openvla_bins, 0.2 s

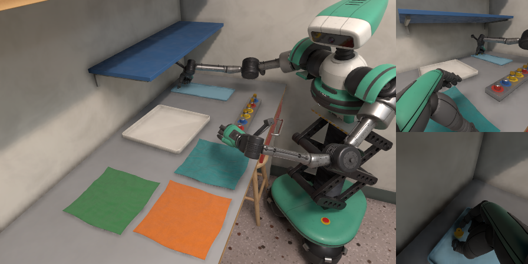R -117 -295 1765, -42 70 57, 17 -56 81, 15, tips 16 26 125, 15 68 125, 6 43 75, -10 40 67, -22 39 60. L 155 21 1106, 22 24 94, 73 60 -33, 96, tips 15 12 123, 21 -106 124, 4 -106 125, -12 -107 122, -28 -104 102. Base. Camera 760, -5 -83 -56

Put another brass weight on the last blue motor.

128 128 128 128 128 128 19 128 130 128 128 127 128 128 128 128 128 128 128 128 128 128 128 128 128 128 128 128 255 128 128 128 128 128 128 128 128 128 128 128 128 128 128 128 128 128 128
